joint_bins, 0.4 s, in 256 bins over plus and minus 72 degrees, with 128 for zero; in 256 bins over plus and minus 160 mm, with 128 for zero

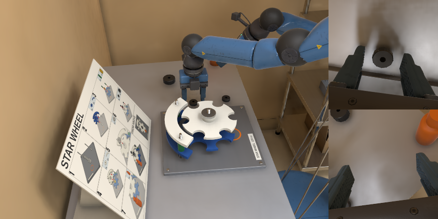R joints -2 -21 134 -22 -80 -147, 411 -287 966, 54 -35 -77, -55 -84 0, 94. L joints -38 47 36 0 -82 128, 551 -157 873, 0 0 -100, -100 0 0, 54. Torso joints 732. Base. Camera 656 755 1611, 0 -76 -65, -100 5 -7

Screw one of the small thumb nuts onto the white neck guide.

128 128 128 128 128 128 255 128 131 121 128 132 128 147 128 128 128 128
